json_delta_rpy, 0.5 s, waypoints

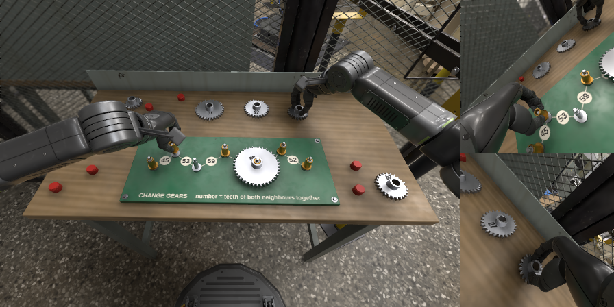R 623 -228 13, 0 0 -100, 97 26 0, 24, tips 16 26 124, 24 65 126, 6 66 125, -10 40 66, -22 39 59. L 444 153 48, 7 -3 -100, -98 18 -8, 9, tips 15 -34 124, 24 -57 125, 6 -59 125, -10 -43 56, -22 -42 51. Base. Head 0 50. Camera 101 0 482, 59 0 -81, 0 -100 0

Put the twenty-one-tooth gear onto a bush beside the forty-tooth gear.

{"right": {"position": {"x": -0.4, "y": -0.1, "z": 0.2}, "grip": 0.06, "thumb": {"thumb_x": 0.7, "thumb_y": 10.7, "thumb_z": -2.6}, "index": {"index_x": -0.9, "index_y": -7.3, "index_z": -2.1}, "middle": {"middle_x": 0.0, "middle_y": -5.6, "middle_z": -1.5}, "ring": {"ring_x": 0.0, "ring_y": 0.0, "ring_z": -3.0}, "little": {"little_x": 1.0, "little_y": 0.0, "little_z": -3.0}}, "left": {"position": {"x": 0.1, "y": -0.1, "z": -4.6}, "grip": 0.00, "thumb": {"thumb_x": 0.6, "thumb_y": -13.5, "thumb_z": -4.5}, "index": {"index_x": -1.7, "index_y": 6.4, "index_z": -2.0}, "middle": {"middle_x": -0.1, "middle_y": 7.2, "middle_z": -3.0}, "ring": {"ring_x": -0.1, "ring_y": -0.3, "ring_z": -0.2}, "little": {"little_x": 0.4, "little_y": 0.0, "little_z": 0.0}}, "base": {"forward": -0.1, "left": 0.2, "turn_left": 0.0}}
